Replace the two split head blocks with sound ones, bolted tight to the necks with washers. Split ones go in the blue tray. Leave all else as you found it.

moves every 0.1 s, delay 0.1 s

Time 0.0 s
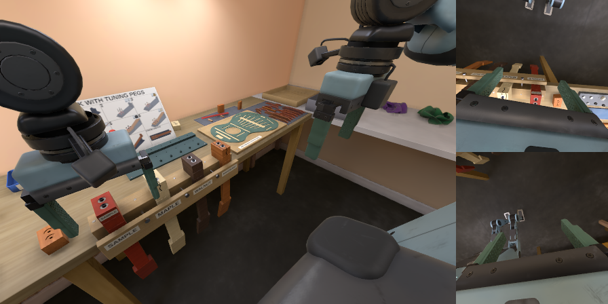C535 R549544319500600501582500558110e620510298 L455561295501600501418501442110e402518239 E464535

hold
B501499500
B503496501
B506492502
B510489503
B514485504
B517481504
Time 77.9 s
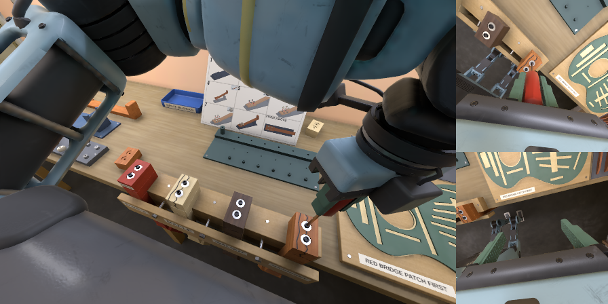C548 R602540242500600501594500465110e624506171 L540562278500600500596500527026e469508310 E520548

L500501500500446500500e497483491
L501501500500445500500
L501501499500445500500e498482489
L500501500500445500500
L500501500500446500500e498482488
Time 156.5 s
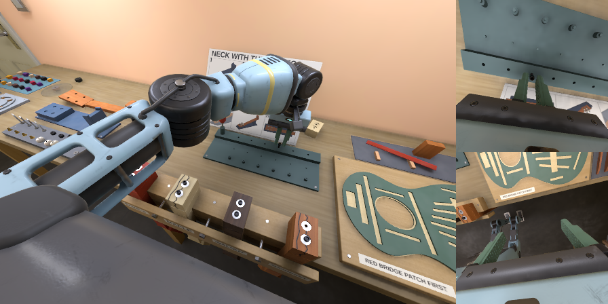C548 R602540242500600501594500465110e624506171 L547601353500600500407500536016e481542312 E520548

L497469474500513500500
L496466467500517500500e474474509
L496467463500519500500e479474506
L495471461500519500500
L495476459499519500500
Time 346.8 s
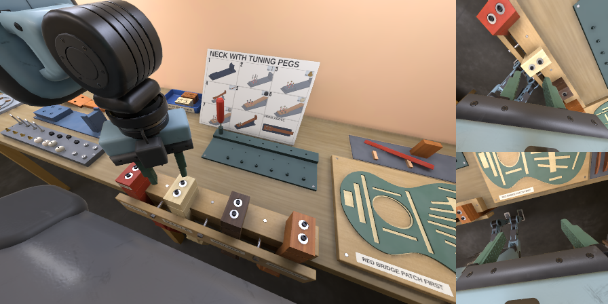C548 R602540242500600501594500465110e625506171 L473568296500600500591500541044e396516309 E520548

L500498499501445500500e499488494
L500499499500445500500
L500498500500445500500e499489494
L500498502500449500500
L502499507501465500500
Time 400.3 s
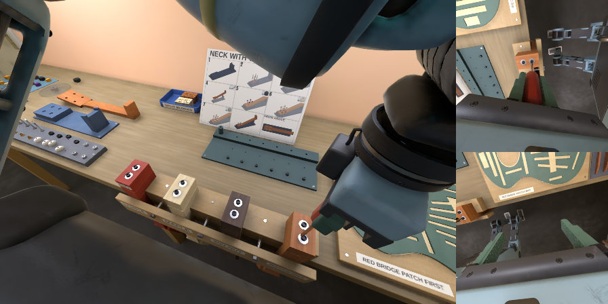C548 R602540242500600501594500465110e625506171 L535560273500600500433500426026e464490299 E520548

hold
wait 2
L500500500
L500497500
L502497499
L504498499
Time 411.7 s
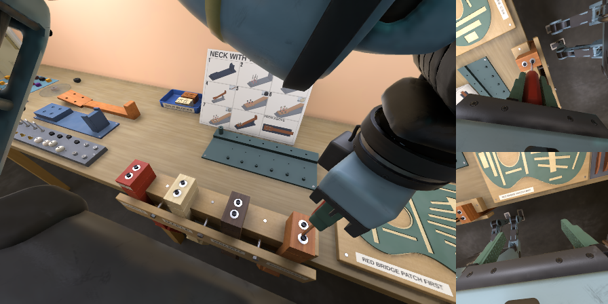C548 R602540242500600501594500465110e625506171 L536560273500600500418500443026e464489299 E520548

L499503500
L499505500
L500506500
hold
hold
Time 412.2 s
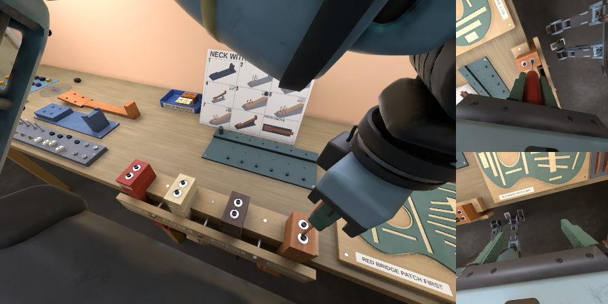C548 R602540242500600501594500465110e625506171 L536560273500600500418501443026e464489299 E520548

L500503500
L500500500
L500500501
L500500502
L500503502
L500505501
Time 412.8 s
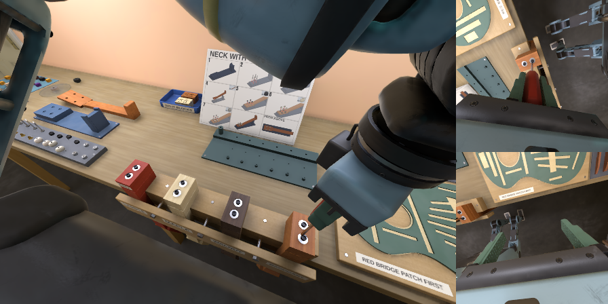C548 R602540242500600501594500465110e625506171 L535560274500600500418500443026e464490299 E520548

L500506501
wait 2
L500503501
L500500501
hold
L501500500
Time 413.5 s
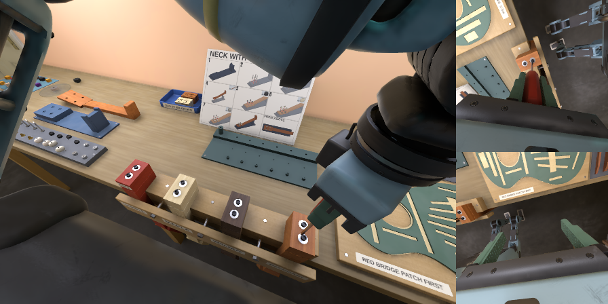C548 R602540242500600501594500465110e625506171 L535560274500600500418500443026e464490300 E520548

L501503500
L501505500
hold
L500506500
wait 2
L500503500
L500500500
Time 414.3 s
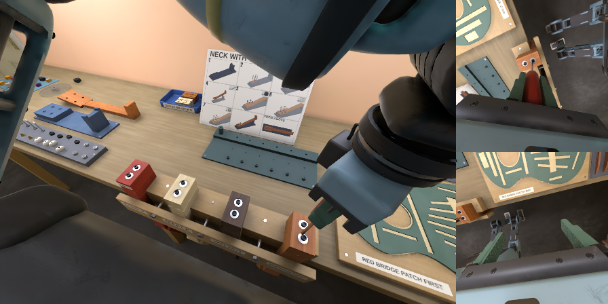C548 R602540242500600501594500465110e625506171 L536560274500600500418500443026e464490300 E520548

L501500500
hold
L501503499
L501505499
hold
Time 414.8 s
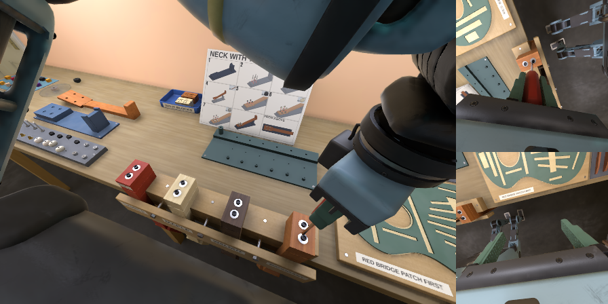C548 R602540242500600501594500465110e625506171 L536560274500600501418500443026e465490300 E520548

L500506500
hold
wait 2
L499506499499503500500
L499506500499523500500
L499506500499544500500
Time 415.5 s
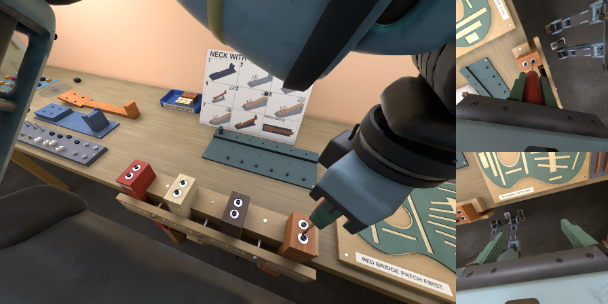C548 R602540242500600501594500465110e625506171 L536560274500600501415501448026e465490300 E520548

L500506500499554501500e504521515
L500506500499556501500e505520513
L500506500500556501500e506521512
L500506500500552502500e506521511
L500506500499533502500e505515507
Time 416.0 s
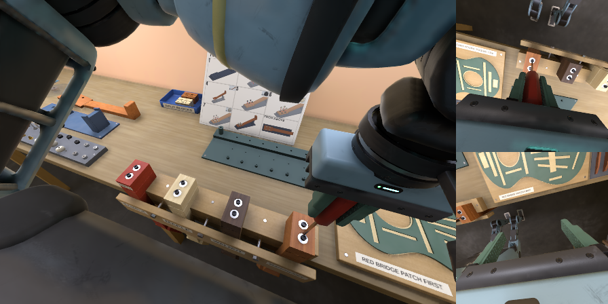C548 R602540242500600501594500465110e625506171 L536560274501600501409501542026e466500307 E520548

L499506500499513501500
hold
hold
L500502500
L501499500500497502500
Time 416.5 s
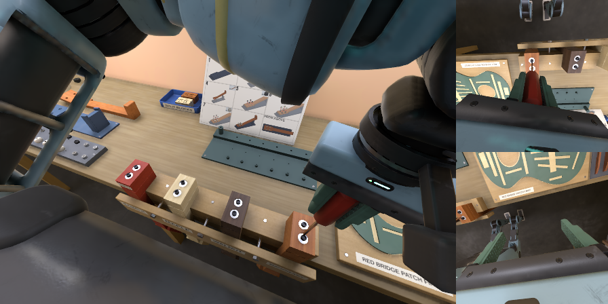C548 R602540242500600501594500465110e625506171 L537560274501600500419501559026e466503308 E520548

L500498500500477501500
L499498500501456500500
L499499500501447500500e495479488
L499500499500446500500
L499499499500445499500
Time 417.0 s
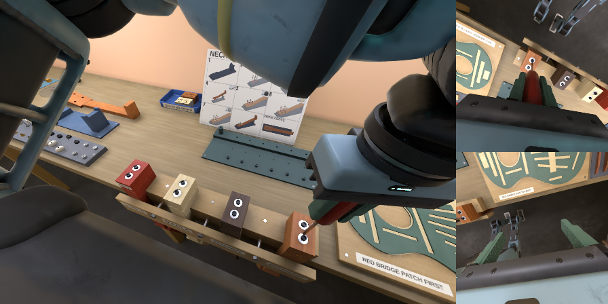C548 R602540242500600501594500465110e625506171 L536560274500600500400500499026e466497305 E520548

L499500500500449499500e496481486
L498500500500468500500
L498500499500489500500
L499503500500498500500
L500505501
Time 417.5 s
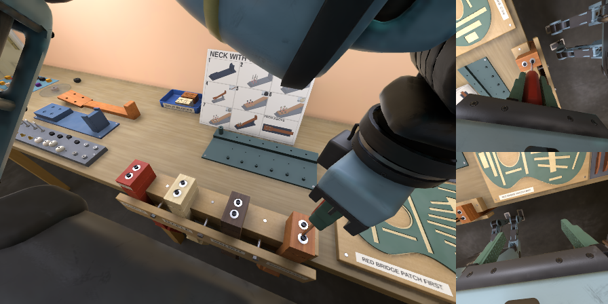C548 R602540242500600501594500465110e625506171 L536560274500600500418500443026e464490300 E520548

hold
L500505500
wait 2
L500502500
L500499500
hold
L499499501
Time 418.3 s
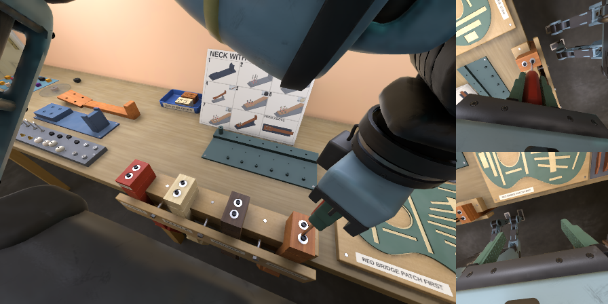C548 R602540242500600501594500465110e625506171 L536560273500600500418500443026e464490300 E520548

L499502501
L500505500
hold
hold
L500502500
